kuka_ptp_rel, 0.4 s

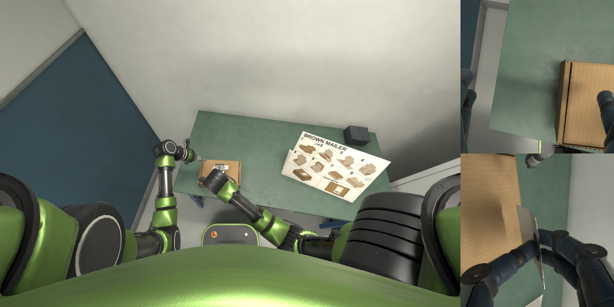R joints -53 -5 108 -10 -95 52, 424 51 202, 79 -2 -62, 62 -1 79, 0, tips 0 -6 143, 12 5 146, -12 5 145. L joints 8 -4 104 37 -91 75, 497 216 161, 31 8 -95, -6 -99 -10, 126, tips 0 75 145, 12 -74 147, -12 -74 147. Torso joints 814. Base. Head 0 62. Camera 97 1 981, 47 0 -88, 0 -100 0

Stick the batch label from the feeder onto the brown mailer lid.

R: PTP_REL {A1 -1.10, A2 -0.25, A3 -9.04, A4 -5.34, A5 14.27, A6 4.53}
L: PTP_REL {A1 -0.54, A2 0.10, A3 -0.56, A4 -0.09, A5 0.68, A6 0.15}
